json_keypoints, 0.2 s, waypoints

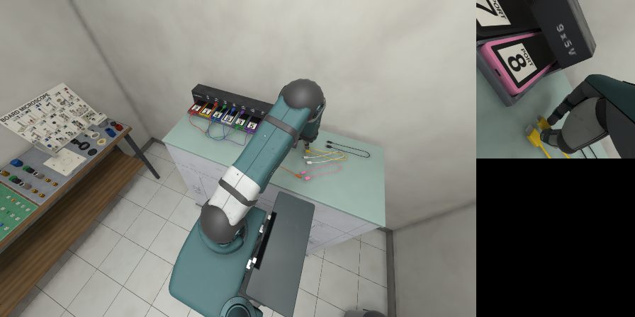R -126 -599 43, -30 -3 -95, 8 -100 1, 2, tips 15 34 124, 16 57 125, 7 44 66. Base. Head -66 55. Camera -31 107 784, 23 -52 -82, -91 -41 0
{"arm": {"points": [-89.4, -594.9, 157.1, -126.6, -588.1, 42.7, -124.8, -609.9, 42.9], "thumb": [14.7, 33.8, 124.0], "index": [15.9, 57.4, 125.2], "middle": [6.8, 44.0, 66.5]}, "base": [0.0, 0.0, 0.000], "head": [-1.151, 0.959]}

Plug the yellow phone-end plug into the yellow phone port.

{"arm": {"points": [-70.9, -557.8, 156.9, -108.5, -551.3, 42.7, -106.7, -571.2, 42.7], "thumb": [14.9, 37.4, 123.0], "index": [16.2, 54.0, 124.1], "middle": [6.7, 44.3, 67.7]}}
